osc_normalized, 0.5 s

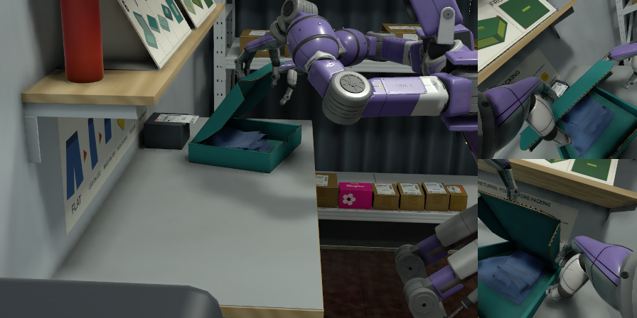R 561 -175 127, 36 32 -88, 93 -7 35, 52, tips 15 13 124, 21 80 125, 4 80 126, -13 80 122. L 591 11 223, 8 -5 -100, -86 50 -10, 74, tips 15 -2 125, 21 -91 125, 4 -91 125, -12 -92 122. Base. Camera 514 1906 655, 6 -94 -33, -100 -7 1

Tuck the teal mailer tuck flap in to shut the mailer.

[0.000, 0.000, 0.000, 0.000, 0.000, 0.000, -0.09, 0.000, 0.000, 0.000, -0.002, -0.001, 0.006, 0.000, 0.000, 0.000, 0.000, 0.000, 0.000, 0.193, 0.404, -0.019, 0.055, 0.067, -0.417, -0.54, 0.000, 0.000, 0.000, 0.000, 0.000, 0.000, 0.000, 0.000, 0.000, 0.000, 0.007, 0.000, 0.000, 0.000, 0.000]
